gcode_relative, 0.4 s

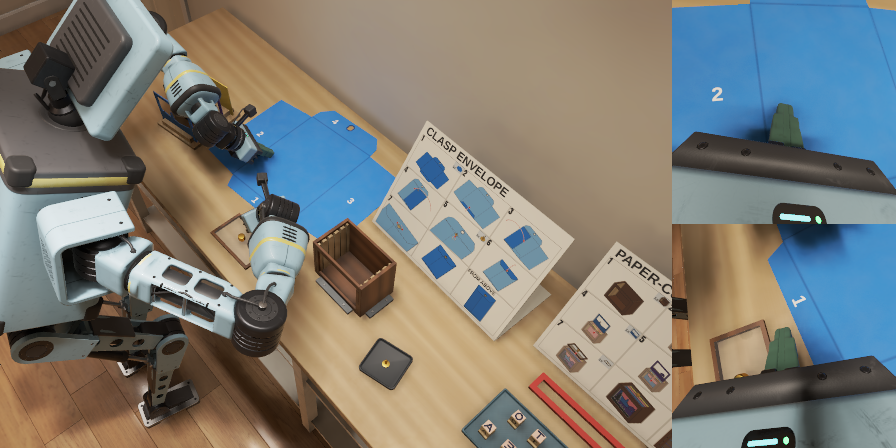R 424 -140 16, -5 67 -74, 100 4 -3, 0. L 555 32 16, 66 -5 -75, -9 -100 -1, 0. Base. Camera 116 -1035 1234, 31 50 -81, 85 -53 -1

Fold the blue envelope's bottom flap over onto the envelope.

T1 G91 G1 X8.8 Y2.0 Z2.0 A0.3 B-0.1 C-0.4 S0.1
